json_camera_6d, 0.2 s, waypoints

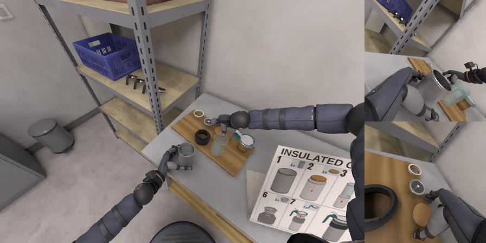R 210 47 756, 0 67 74, -5 -74 67, 80, tips 15 -1 124, 24 94 126, 6 93 125, -10 40 66, -21 39 59. L 14 157 621, 93 -9 34, 31 71 -64, 96, tips 15 9 124, 21 -103 125, 4 -103 125, -12 -104 122, -28 -102 103. Camera 616, 0 -67 -74
{"right": {"position": [0.210, 0.047, 0.756], "rotation": [-0.999, 0.035, -0.035, -0.049, -0.742, 0.668], "gripper": 0.080, "thumb": [0.015, -0.001, 0.124], "index": [0.024, 0.094, 0.126], "middle": [0.006, 0.093, 0.125], "ring": [-0.010, 0.040, 0.066], "little": [-0.021, 0.039, 0.059]}, "left": {"position": [0.014, 0.157, 0.621], "rotation": [0.183, -0.702, -0.689, 0.306, 0.706, -0.639], "gripper": 0.096, "thumb": [0.015, 0.009, 0.124], "index": [0.021, -0.103, 0.125], "middle": [0.004, -0.103, 0.125], "ring": [-0.012, -0.104, 0.122], "little": [-0.028, -0.102, 0.103]}}

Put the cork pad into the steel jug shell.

{"right": {"position": [0.210, 0.049, 0.757], "rotation": [-0.999, 0.034, -0.025, -0.042, -0.742, 0.669], "gripper": 0.080, "thumb": [0.015, -0.001, 0.124], "index": [0.024, 0.094, 0.126], "middle": [0.006, 0.095, 0.125], "ring": [-0.010, 0.041, 0.065], "little": [-0.021, 0.039, 0.059]}, "left": {"position": [0.013, 0.157, 0.621], "rotation": [0.192, -0.700, -0.688, 0.310, 0.708, -0.634], "gripper": 0.096, "thumb": [0.015, 0.009, 0.123], "index": [0.021, -0.102, 0.125], "middle": [0.004, -0.102, 0.125], "ring": [-0.013, -0.104, 0.122], "little": [-0.028, -0.102, 0.103]}}
